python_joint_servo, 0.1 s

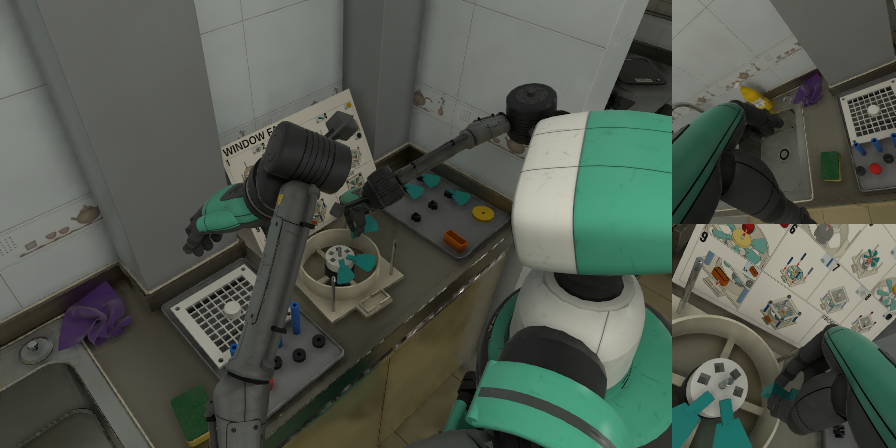R joints 104 61 -111 119 49 -81 95, 490 -259 901, -5 -5 -100, 86 -51 -1, 2, tips 15 34 124, 16 58 125, 6 45 63, -10 43 56, -22 42 51. L joints 107 49 -50 114 81 -114 57, 424 172 1247, 0 0 -100, -100 0 0, 96, tips 15 12 123, 21 -106 124, 4 -106 125, -13 -107 122, -28 -104 102. Torso joints 253. Base. Camera 110 507 1719, 36 -64 -69, -87 -49 1
right.servo_j([1.807, 1.063, -1.932, 2.083, 0.851, -1.412, 1.662])
right.gripper.move(0.002)
right.move_thumb(0.015, 0.034, 0.124)
right.move_index(0.016, 0.058, 0.125)
right.move_middle(0.006, 0.045, 0.063)
right.move_ring(-0.010, 0.043, 0.056)
right.move_little(-0.022, 0.042, 0.051)
left.servo_j([1.862, 0.852, -0.878, 1.993, 1.410, -1.984, 1.002])
left.gripper.move(0.096)
left.move_thumb(0.015, 0.012, 0.123)
left.move_index(0.021, -0.106, 0.124)
left.move_middle(0.004, -0.106, 0.125)
left.move_ring(-0.013, -0.107, 0.122)
left.move_little(-0.028, -0.104, 0.102)
torso.move(0.253)
base.move(0.000, 0.000, 0.000)

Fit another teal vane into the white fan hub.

right.servo_j([1.787, 1.044, -1.954, 2.077, 0.802, -1.311, 1.571])
right.gripper.move(0.000)
right.move_thumb(0.016, 0.042, 0.122)
right.move_index(0.017, 0.051, 0.123)
right.move_ring(-0.011, 0.043, 0.056)
left.servo_j([1.860, 0.852, -0.879, 1.996, 1.410, -1.983, 1.004])
torso.move(0.254)
